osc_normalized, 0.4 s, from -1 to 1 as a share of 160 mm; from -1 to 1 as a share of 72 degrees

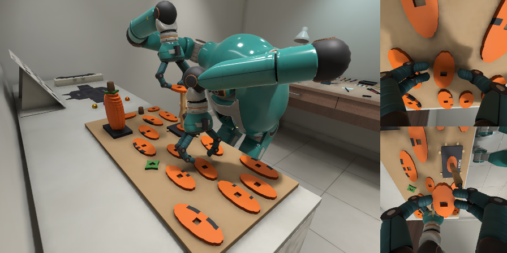R 435 50 1007, 0 23 -97, -100 0 0, 35, tips 0 -28 130, 12 23 130, -12 26 131. L 491 248 840, 4 17 -98, -98 20 0, 49, tips 0 34 130, 12 -33 132, -12 -33 132. Base. Camera 853 632 1206, -57 -69 -44, -77 63 1

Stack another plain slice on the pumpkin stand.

[-0.023, -0.013, -0.001, 0.000, 0.000, -0.007, 0.68, 0.000, 0.000, 0.000, 0.000, 0.000, 0.000, 0.000, 0.000, 0.000, -0.006, 0.003, -0.037, 0.000, 0.000, 0.000, 0.22, 0.000, 0.000, 0.000, 0.000, 0.000, 0.000, 0.000, 0.000, 0.000, 0.000, 0.000, 0.000]
